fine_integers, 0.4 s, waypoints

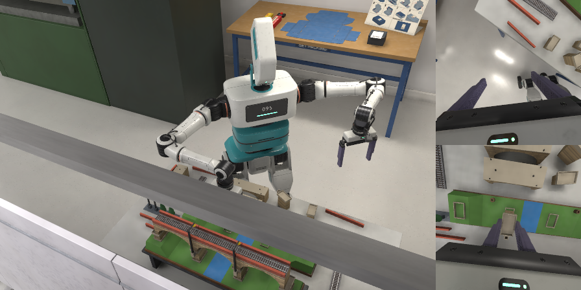R 469 -285 128, -1 0 -100, 67 74 0, 37. L 420 320 222, 0 0 -100, 0 -100 0, 128. Base. Camera 1553 -479 1444, -75 12 -64, 23 97 -8
46891,-28458,12758,-11314,-29251,45,3653,42021,31997,22170,-31413,-8,0,12800,0,0,0

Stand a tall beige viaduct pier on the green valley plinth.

46938,-28257,10906,-11186,-29301,45,3085,42007,32003,22172,-31422,-18,-4,12800,1,1,4
